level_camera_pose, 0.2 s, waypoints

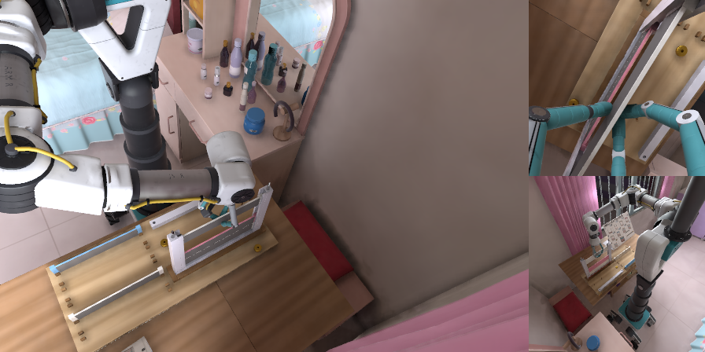R 21 885 432, 1 100 -1, -55 1 83, 5, tips 0 -12 199, 5 6 198, -5 6 198. Base. Camera 1109, 13 83 54, 99 -15 0
R505721358501600499445501583005t500500500i500500500m500500500 B500500500

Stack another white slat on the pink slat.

R505733358501600499445501583000t500511496i492493496m508493496
